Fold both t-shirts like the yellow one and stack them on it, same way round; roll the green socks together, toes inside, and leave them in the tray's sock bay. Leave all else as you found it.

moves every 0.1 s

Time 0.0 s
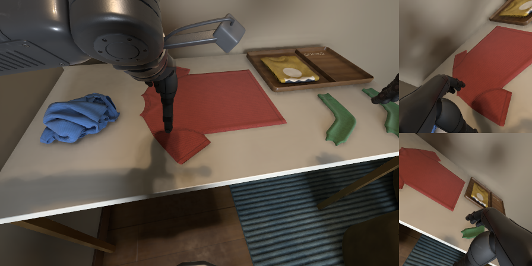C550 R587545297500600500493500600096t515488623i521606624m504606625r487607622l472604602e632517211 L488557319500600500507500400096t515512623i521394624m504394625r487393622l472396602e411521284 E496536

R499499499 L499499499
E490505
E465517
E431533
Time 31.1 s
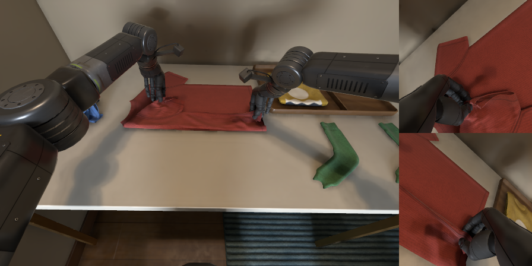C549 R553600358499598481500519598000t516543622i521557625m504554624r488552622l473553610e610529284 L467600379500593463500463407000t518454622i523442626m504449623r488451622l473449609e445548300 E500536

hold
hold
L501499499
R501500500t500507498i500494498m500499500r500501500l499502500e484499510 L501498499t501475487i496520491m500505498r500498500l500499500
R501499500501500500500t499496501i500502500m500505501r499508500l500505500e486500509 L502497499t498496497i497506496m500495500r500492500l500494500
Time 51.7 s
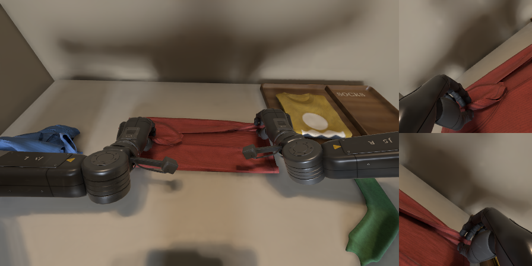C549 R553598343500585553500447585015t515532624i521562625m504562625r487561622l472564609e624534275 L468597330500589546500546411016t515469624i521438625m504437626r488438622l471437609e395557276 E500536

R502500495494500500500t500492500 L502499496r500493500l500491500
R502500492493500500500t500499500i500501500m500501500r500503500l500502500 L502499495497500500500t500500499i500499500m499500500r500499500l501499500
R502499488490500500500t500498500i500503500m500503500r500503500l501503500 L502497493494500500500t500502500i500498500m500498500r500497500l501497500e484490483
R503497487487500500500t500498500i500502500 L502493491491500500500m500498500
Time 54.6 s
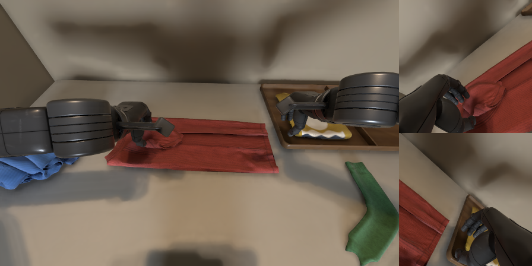C549 R568582331510599511504488599036t514521624i521573625m504572625r487573621l473574609e628513257 L468584323500598518500518402036t514479624i521427625m504428625r488427622l473425609e396542277 E500536

R537492490497504493500e494482491
R539491487497504494500e495481488
R540492484496504494500e496482486
R541492481495504495500e497483483
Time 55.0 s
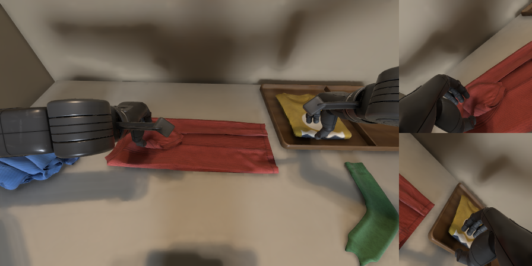C549 R583579326519598506508492599036t514521624i521573625m504572625r487573621l473574609e633512247 L468584323500598518500518402036t514479624i521427625m504428625r488427622l473425609e396542277 E500536

R540494479494504496500e497485483
R539495476493504497500e498486481
R535497473492502498500e499488480
R532499470492501499500e499491480
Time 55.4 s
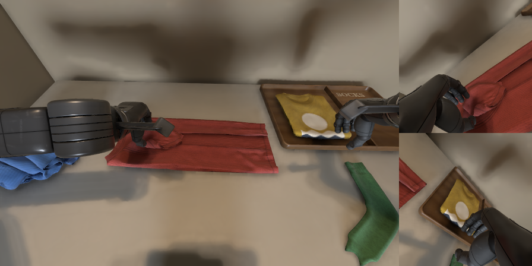C549 R596577316522597496512502599036t514521624i521573625m504572625r487573621l473575609e638515235 L468584323500598518500518402036t514479624i521427625m504428625r488427622l473425609e396543277 E500536

R529501469491500500500e500493479
R526503469491499502500e500494479
R521505470491497504500e498493480
R516506472492495506500e497492482
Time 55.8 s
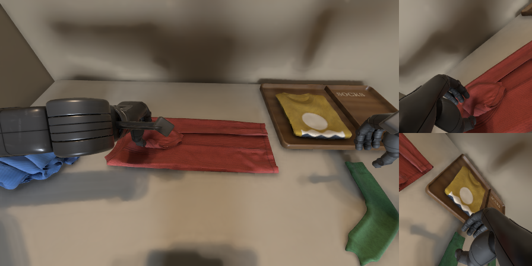C549 R603579304519597484508515599036t514521624i521573625m504572625r487573621l473575609e642522223 L468584323500598518500518402036t514479624i521427625m504428625r488427622l473425609e395542277 E500536

R510508475493493508500e497493485
R505509479494491509500e500499489
R500511483495489510500e504511495
R495513487495486511500e508526502
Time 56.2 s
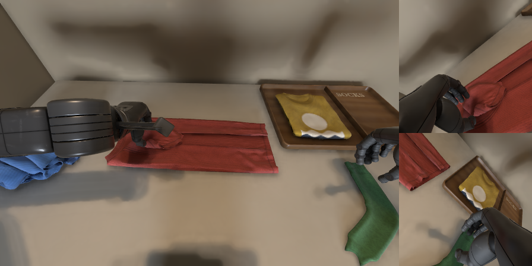C549 R603583298509597479491522597036t514521624i521573625m504572625r487573621l473575609e643527215 L468584323500598518500518402036t514479624i521427625m504428625r488427622l473425609e395543277 E500536

R490513491497484512500e509537508
R485512494498482512500e509543514
R480509497499480512500e508545521
R476508499500478511500e507547528
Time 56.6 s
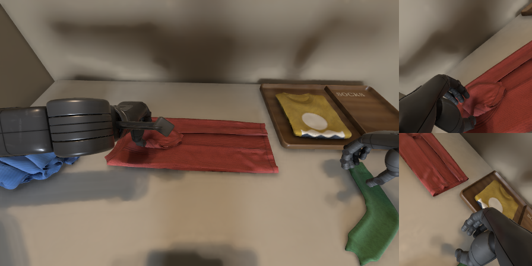C549 R595585297498598478465520592036t514521624i521573625m504572625r487573621l473575609e646536215 L468584323500598518500518402036t514479624i521427625m504428625r488427622l473425609e395542277 E500536

R473505502501477510500
R472502504503477509500
R471500504503477508500e500535539 Le482505482
R471499502504477507500e497530541
